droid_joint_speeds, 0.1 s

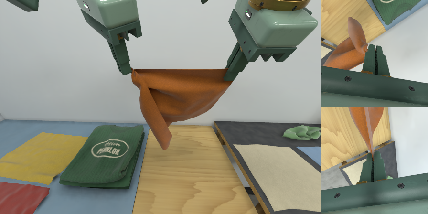R joints 153 33 -93 104 -110 117 -58, 450 -130 1261, 52 -1 -86, 86 0 52, 2. L joints 153 27 -92 96 155 -120 63, 447 96 1273, 44 0 -90, 67 66 33, 2. Torso joints 256. Base. Head 3 29. Camera 188 5 1318, 88 5 -48, 5 -100 0

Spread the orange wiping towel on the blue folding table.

[0.04, 0.02, 0.03, 0.06, 0.01, 0.03, 0.03, 1.00, 0.07, 0.02, 0.00, 0.10, 0.04, 0.02, 0.07, 1.00, 0.000, 0.000, 0.000, 0.00, 0.00, 0.00]
